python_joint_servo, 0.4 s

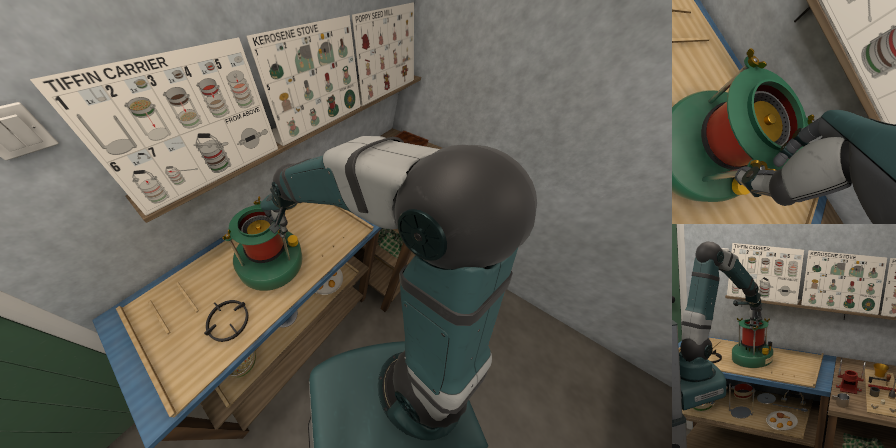R joints -28 9 116 21 -22, 501 240 248, 9 -20 -97, 70 71 -8, 15, tips 47 26 122, 21 68 125, 6 44 74. Torso joints 624. Base. Camera 18 161 773, 65 -10 -75, -15 -99 0
arm.servo_j([-0.494, 0.156, 2.027, 0.362, -0.378])
arm.gripper.move(0.015)
arm.move_thumb(0.047, 0.026, 0.122)
arm.move_index(0.021, 0.068, 0.125)
arm.move_middle(0.006, 0.044, 0.074)
torso.move(0.624)
base.move(0.000, 0.000, 0.000)

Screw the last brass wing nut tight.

arm.servo_j([-0.494, 0.157, 2.025, 0.363, -0.382])
arm.gripper.move(0.000)
arm.move_thumb(0.044, 0.047, 0.118)
arm.move_index(0.021, 0.055, 0.123)
